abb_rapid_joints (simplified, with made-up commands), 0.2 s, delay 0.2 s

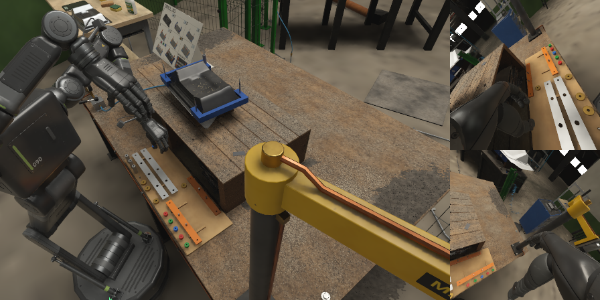R joints 130 2 -80 71 -90 101 -111, 430 71 639, 0 0 -100, 100 0 0, 96, tips 15 -12 123, 21 106 124, 4 106 125, -13 107 122, -28 104 102. L joints 37 103 -85 139 12 -26 67, 248 341 159, 1 0 -100, -95 30 -1, 32, tips 15 -23 125, 23 -71 125, 6 -70 126, -10 -41 66, -21 -39 59. Torso joints 378. Base. Camera 885 -399 1090, -27 63 -73, 94 33 -5
T_ROB_R: MoveAbsJ [130.0,2.5,-79.9,71.4,-90.3,100.7,-110.9], v10, fine, tool0;
T_ROB_R: g_MoveTo 96.0;
T_ROB_R: Set_thumb [14.9,-12.0,123.1];
T_ROB_R: Set_index [21.1,105.6,124.2];
T_ROB_R: Set_middle [3.9,106.3,125.3];
T_ROB_R: Set_ring [-12.6,106.7,121.6];
T_ROB_R: Set_little [-28.2,104.3,102.2];
T_ROB_L: MoveAbsJ [37.5,102.5,-85.0,138.9,12.4,-26.5,66.7], v10, fine, tool0;
T_ROB_L: g_MoveTo 32.5;
T_ROB_L: Set_thumb [15.1,-23.0,124.9];
T_ROB_L: Set_index [23.2,-70.7,125.4];
T_ROB_L: Set_middle [5.9,-70.2,125.8];
T_ROB_L: Set_ring [-9.8,-40.6,65.6];
T_ROB_L: Set_little [-21.3,-38.6,59.4];
Set_torso [377.9];
Set_base [0.0,0.0,0.0];

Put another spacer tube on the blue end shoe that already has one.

T_ROB_L: MoveAbsJ [35.2,92.6,-103.6,136.3,-25.4,-30.7,87.0], v400, fine, tool0;
T_ROB_L: g_MoveTo 32.7;
T_ROB_L: Set_thumb [15.2,-22.2,124.9];
T_ROB_L: Set_index [23.2,-71.1,125.4];
T_ROB_L: Set_middle [5.9,-70.3,125.7];
T_ROB_L: Set_little [-21.1,-38.7,59.5];
Set_base [0.0,-0.2,0.0];
